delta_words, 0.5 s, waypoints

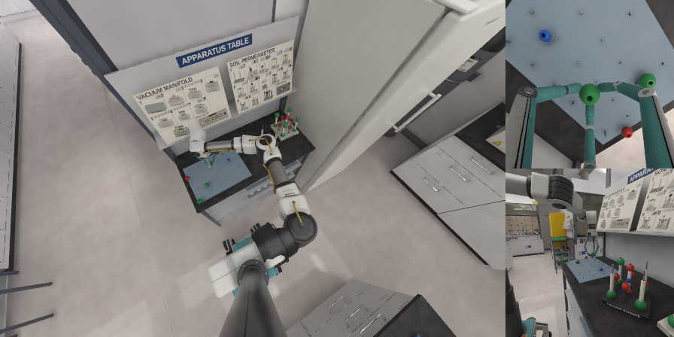R -289 1015 534, -1 100 0, -65 0 -76, 29, tips 0 -20 199, 17 11 199, -18 11 199. Base. Camera 1110, 0 90 44, 100 0 0

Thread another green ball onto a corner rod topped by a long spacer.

R right 106 up 38 away 77 tipaway 0 close 15t500511497i485491495m514491495 B500500500
